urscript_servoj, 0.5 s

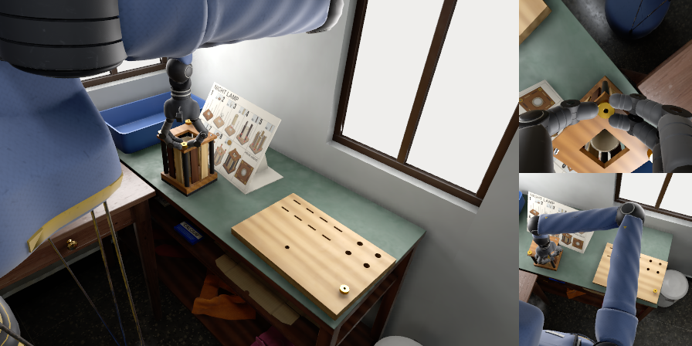R joints 86 8 -109 103 -71 -9 59, 609 125 962, 0 1 -100, -57 82 1, 14, tips 0 -21 159, 15 14 160, -15 16 160. Torso joints 910. Camera -178 -670 1611, 70 44 -56, 56 -83 5
servoj([1.4934, 0.1415, -1.9045, 1.7909, -1.2431, -0.1503, 1.0348])
rq_move(232)
set_thumb([0.000, -0.021, 0.159])
set_index([0.015, 0.014, 0.160])
set_middle([-0.015, 0.016, 0.160])
set_torso([0.910])

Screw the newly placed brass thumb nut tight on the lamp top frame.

servoj([1.4162, 0.1639, -1.8035, 1.7784, -1.3391, -0.2076, 1.9825])
rq_move(255)
set_thumb([0.000, -0.017, 0.157])
set_index([0.015, 0.011, 0.159])
set_middle([-0.015, 0.012, 0.158])
set_torso([0.909])
